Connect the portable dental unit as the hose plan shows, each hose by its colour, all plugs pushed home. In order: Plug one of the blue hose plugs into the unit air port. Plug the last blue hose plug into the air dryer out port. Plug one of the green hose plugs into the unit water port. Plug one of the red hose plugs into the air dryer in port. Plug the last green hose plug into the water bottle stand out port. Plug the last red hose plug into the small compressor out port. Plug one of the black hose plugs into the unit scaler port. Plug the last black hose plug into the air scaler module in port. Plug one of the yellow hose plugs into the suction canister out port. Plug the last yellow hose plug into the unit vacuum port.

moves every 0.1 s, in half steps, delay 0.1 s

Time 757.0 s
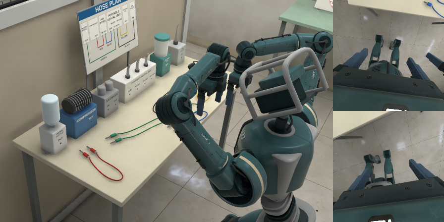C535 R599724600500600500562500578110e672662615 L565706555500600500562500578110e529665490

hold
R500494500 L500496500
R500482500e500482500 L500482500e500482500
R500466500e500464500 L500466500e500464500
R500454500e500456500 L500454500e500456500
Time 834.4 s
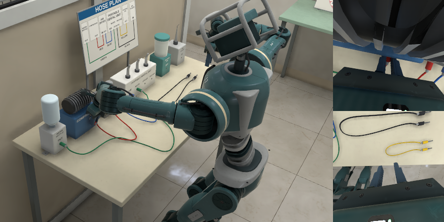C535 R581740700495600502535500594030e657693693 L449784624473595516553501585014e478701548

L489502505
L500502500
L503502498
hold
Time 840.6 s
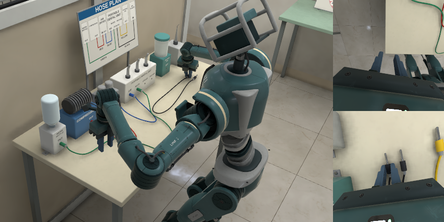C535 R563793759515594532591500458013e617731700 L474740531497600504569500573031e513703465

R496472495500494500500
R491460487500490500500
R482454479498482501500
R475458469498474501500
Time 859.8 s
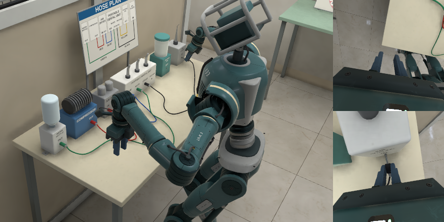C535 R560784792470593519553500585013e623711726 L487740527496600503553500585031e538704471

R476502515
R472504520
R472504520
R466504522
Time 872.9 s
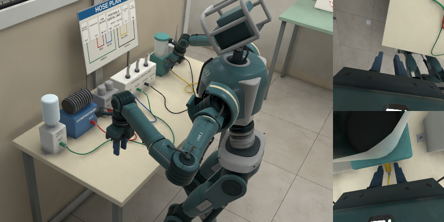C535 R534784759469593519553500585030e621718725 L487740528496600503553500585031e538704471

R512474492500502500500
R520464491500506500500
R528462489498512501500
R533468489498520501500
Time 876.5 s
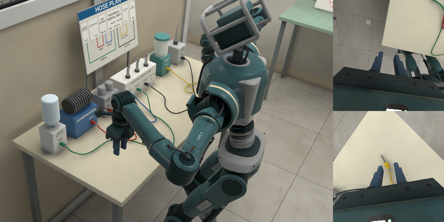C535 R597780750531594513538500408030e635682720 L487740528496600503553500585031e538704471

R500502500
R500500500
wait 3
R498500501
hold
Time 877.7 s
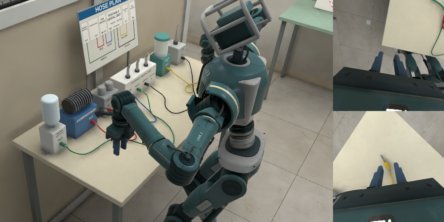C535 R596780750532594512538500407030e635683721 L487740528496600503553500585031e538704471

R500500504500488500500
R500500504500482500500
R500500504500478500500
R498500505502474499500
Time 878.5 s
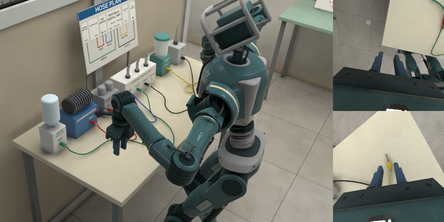C535 R596780752527594521562500422030e635681720 L487740528496600503553500585031e538704471

hold
hold
hold
R498510501
R498522501
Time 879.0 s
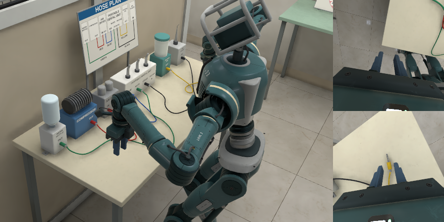C535 R596780752526594522564500423030e635680720 L487740528496600503553500585031e538704471

R500536500
R500544500
R500540500
R501532502
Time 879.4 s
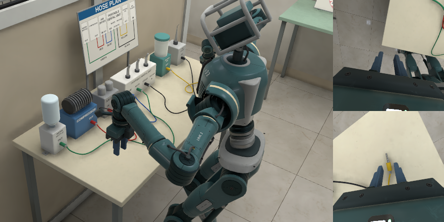C535 R596788752526594522564500423030e634685722 L487740528496600503553500585031e538704471

R500522500
R500512500
R500504500
hold
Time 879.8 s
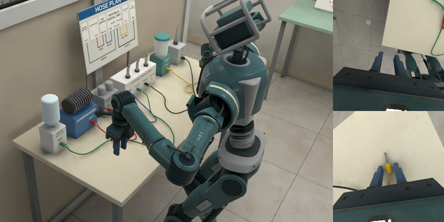C535 R596793752526594522564500423030e633689723 L487740528496600503553500585031e538704471

hold
R500500500500500500470
hold
hold
hold
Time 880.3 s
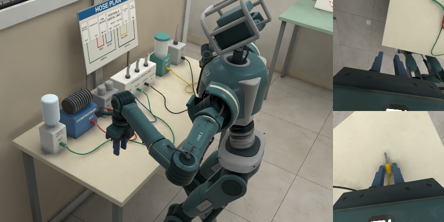C535 R596793752526594522564500423019e633689723 L487740528496600503553500585031e538704471

hold
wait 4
R500498500
R500494500
R497484499500498500500
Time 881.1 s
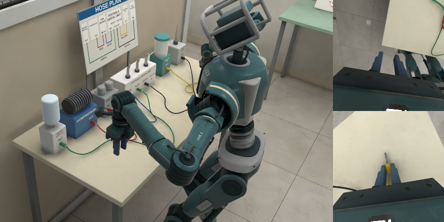C535 R596793752526594522564500423013e633689723 L487740528496600503553500585031e538704471

R495472498500494500500
R489462494500490500500
R480458489500482500500
R471462485499474498500
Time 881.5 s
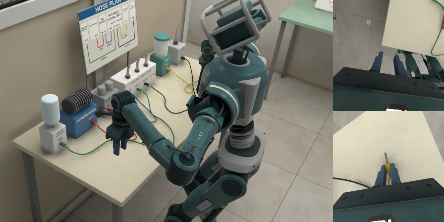C535 R594786751525594524569500427013e634685722 L487740528496600503553500585031e538704471

R464466484499468498500
R461472483500464500500
R460476481500462500500
R457478478498464501500
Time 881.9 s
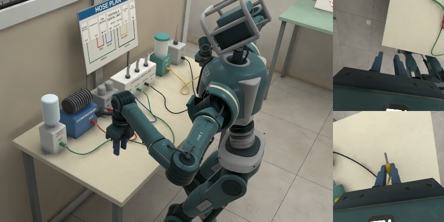C535 R586779747519594529585500447013e635682720 L487740528496600503553500585031e538704471

R457482478498464501500
R457488478500464500500
R454494477500462500500
R453498475500462500500
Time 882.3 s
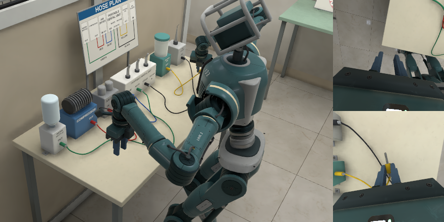C535 R577775742509594533596500473013e635682721 L487740528496600503553500585031e538704471

R453500475500464500500
R453500475500464500500
R453500475500464500500
R453500475501462502500
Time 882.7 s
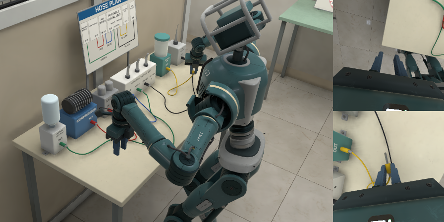C535 R566775737500594534600500501013e633687722 L487740528496600503553500585031e538704471

R453502475499464503500
R453500473500464500500
R453502473500462500500
R453502473500462500500
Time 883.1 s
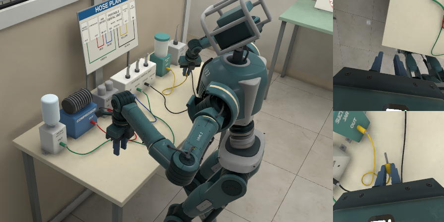C535 R556775731490594533596500530013e631695724 L487740528496600503553500585031e538704471

R453504473500464500500
R455504474500464500500
R455506474500464500500
R454508473500464500500
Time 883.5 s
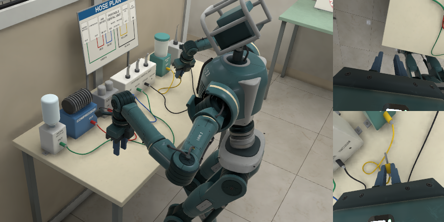C535 R546776725481594528583500555013e628705725 L487740528496600503553500585031e538704471

R449510475501464502500
R443516478501464502500
R440520484500466500500
R436524490500472500500
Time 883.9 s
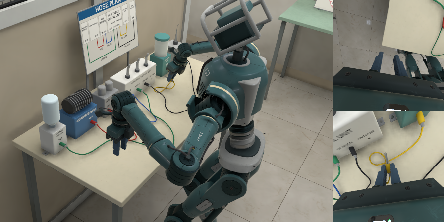C535 R534779720474594522565500576013e623718725 L487740528496600503553500585031e538704471

R445522495500480500500
R462518498500486500500
R480510500500492500500
R493502499
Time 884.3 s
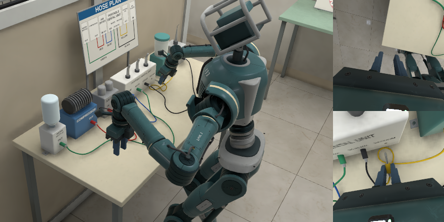C535 R524783719471594518553500585013e614729723 L487740528496600503553500585031e538704471

R497500499
hold
R500500500
R500500504
R496502511501500502500
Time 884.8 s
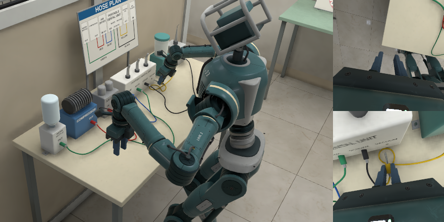C535 R523783719471594518553500585013e613730723 L487740528496600503553500585031e538704471

R494504516
R495504518
R493502514
R490500511
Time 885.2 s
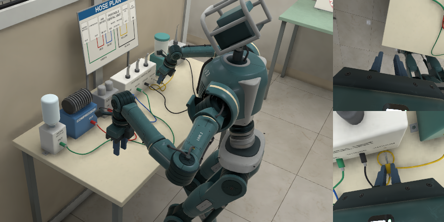C535 R522784722470594518553500585013e613730723 L487740528496600503553500585031e538704471

R486500508
R486500508
R485500511
R482500513
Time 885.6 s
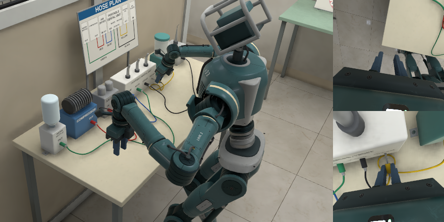C535 R519784724470594518553500585013e611731722 L487740528496600503553500585031e538704471

R478502514
R473502519
R472502520
R465502525
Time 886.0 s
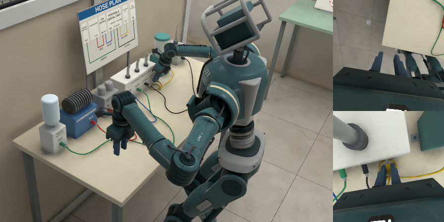C535 R516784726471594517552500585013e607733722 L488740527496600503553500585031e538704471

R465500525
R479500516
R487500510
R499500503
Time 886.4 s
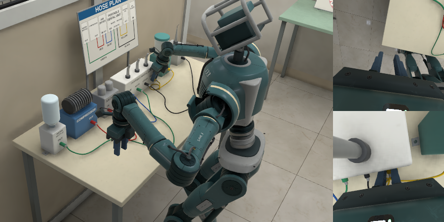C535 R513784727473595517552500585013e603734721 L488740527496600503553500585031e538704471

R504500498
R504500498
hold
hold
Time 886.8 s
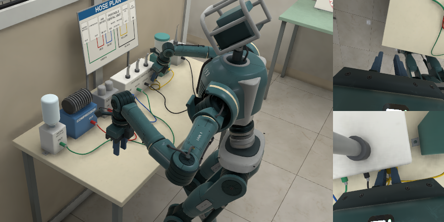C535 R513784727471594518552500585013e605734721 L487740528496600503553500585031e538704471

R502500499501500502517
hold
hold
hold
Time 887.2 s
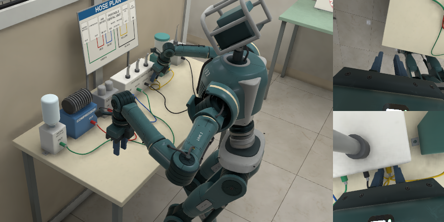C535 R514784727470594518553500585030e606734721 L487740528496600503553500585031e538704471

R504494498
R506484495
R516472492
R528456489
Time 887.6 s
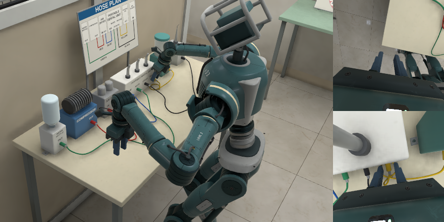C535 R515782726470594518553500585030e606733722 L487740528496600503553500585031e538704471

R541442488
R554436488
R569438492
R577440495
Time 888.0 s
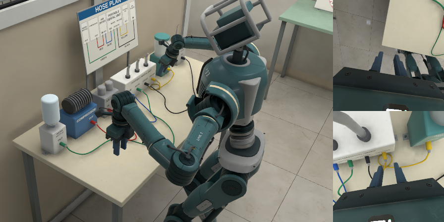C535 R525769724470593519553500585030e615724725 L487740528496600503553500585031e538704471

R573446495
R565454497
R552464498
R534476498e530434484
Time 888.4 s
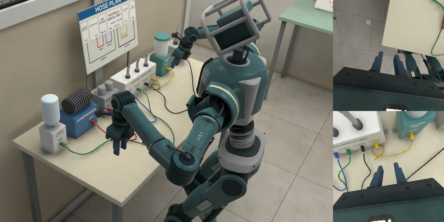C535 R541758724470593519553500585030e630699725 L487740528496600503553500585031e538704471

R520486500
hold
hold
hold
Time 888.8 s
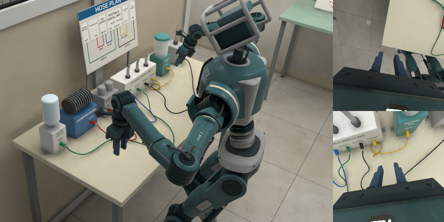C535 R545756723470594518553500585030e634689722 L487740528496600503553500585031e538704471

hold
hold
hold
hold
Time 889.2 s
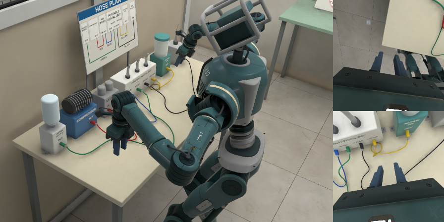C535 R545756723470594518553500585030e634689722 L487740528496600503553500585031e538704471

hold
hold
hold
hold
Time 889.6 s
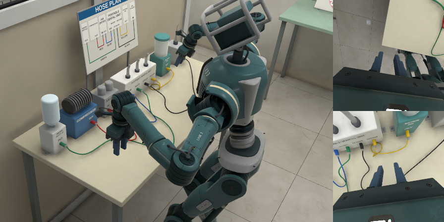C535 R545756723470594518553500585030e634689722 L487740528496600503553500585031e538704471

done
